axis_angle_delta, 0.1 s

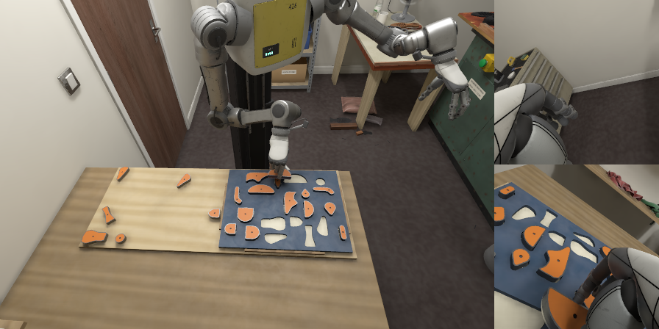R 391 -169 957, 0 -1 -100, 72 -69 1, 24, tips 14 22 134, 16 77 136, 7 48 68, -11 47 60. L 582 341 1162, 0 0 -100, -100 0 0, 104, tips 9 10 133, 25 -112 135, 6 -113 135, -11 -113 131. Base. Camera 892 -568 1737, -58 30 -75, 51 86 -6

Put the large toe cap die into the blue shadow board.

right position: 1.9 3.6 -0.5; rotation: 0.17 0.05 0.98 2.5; gripper: 0.9; thumb: 0.0 1.1 -0.2; index: 0.1 -1.2 -0.2; middle: 0.0 0.0 0.0; ring: 0.0 0.0 0.0
left position: 0.0 0.0 0.0
